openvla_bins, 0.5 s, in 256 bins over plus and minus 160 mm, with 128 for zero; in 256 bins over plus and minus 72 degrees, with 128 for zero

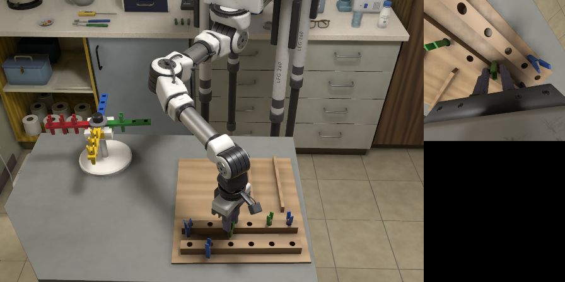R 50 221 1231, 0 76 65, -60 53 -61, 24. Base. Camera 1030, 0 -76 -64

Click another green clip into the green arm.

128 129 129 128 128 128 13 128 128 128
